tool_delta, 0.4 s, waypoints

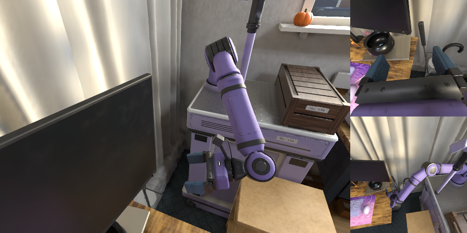R 48 432 348, -96 25 11, 11 -1 99, 94. Camera 1454, 0 56 83, 100 0 0

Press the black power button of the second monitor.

done
